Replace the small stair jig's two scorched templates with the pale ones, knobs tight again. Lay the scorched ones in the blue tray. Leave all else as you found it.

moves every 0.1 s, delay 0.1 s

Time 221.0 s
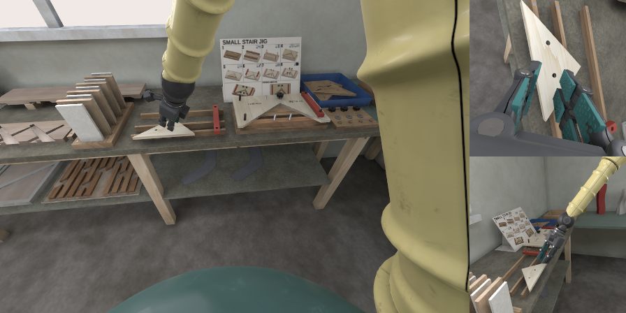C545 R442598391461581544536469588030e517468297 E498545

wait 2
R500500500
hold
R498501499
R496502499501498500500
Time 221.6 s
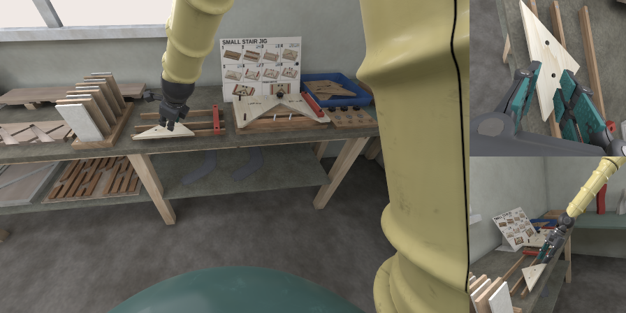C545 R442598392461581544537469588030e517468297 E498545

R492504499502497501500
R488506498504496502500
R484507496505494502500
R481508495507492502500
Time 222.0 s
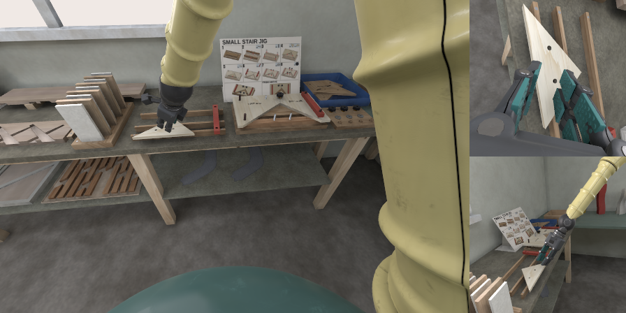C545 R438599391458579545534467588030e517470299 E498545

R478509495508492503500
R475509494509492504500e511514525
R474508493511491504500e514516528
R475507492512492504500e514518529
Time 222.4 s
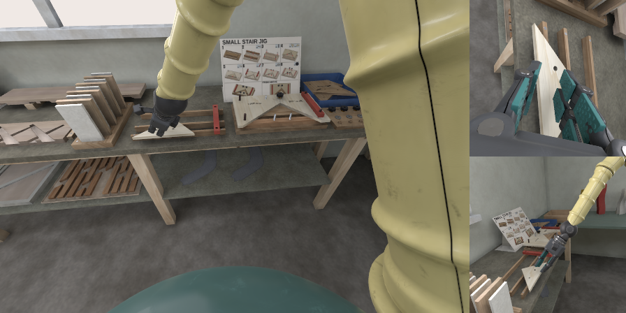C545 R429603389450572549525458587030e520474308 E498545

R475504491513493504500e515520531
R475502491515493503500e516523533
R478500492516494503500e517526534
R481498492516496503500e517529534
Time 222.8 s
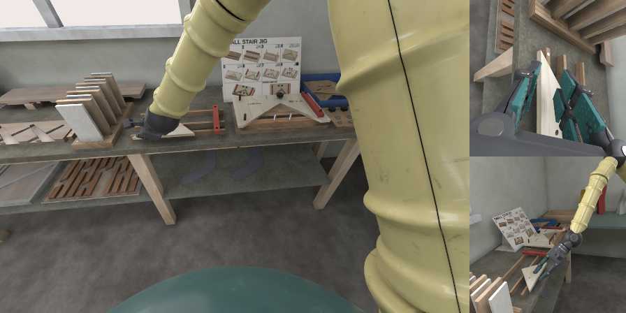C545 R418605386441559556517442580030e525482320 E498545

R485495492516499502500e518531534
R489493494516501500500e518533533
R494491496516502499500e518534531
R498490497516503498500e518536530
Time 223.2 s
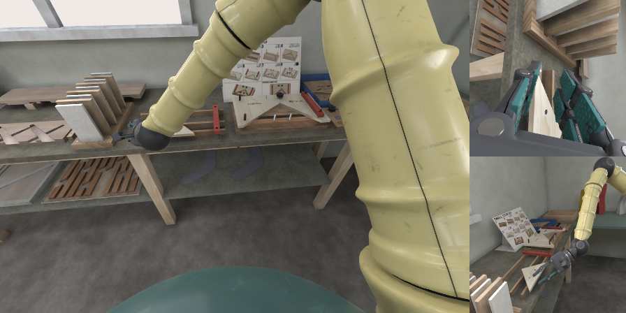C545 R411603382439544566516425564030e532495333 E498545

R503490498515505497500e517537529
R508490499513507495500e517538527
R512490500512509494500e516536524
R515491501511509493500e514535521
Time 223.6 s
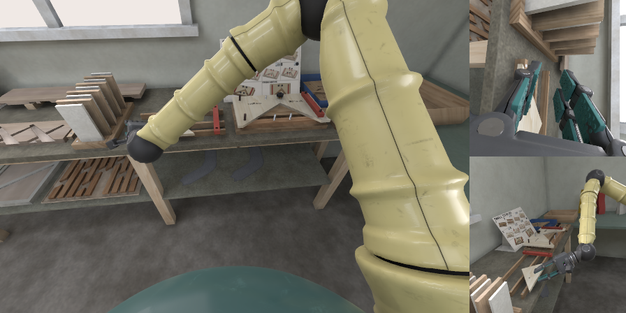C545 R412598381447532578514412545030e540509345 E498545

R518493502509509493500e514535519
R520494502507510492500e512532516
R521494502506510491500e511530514
R520495501505509491500e511528512
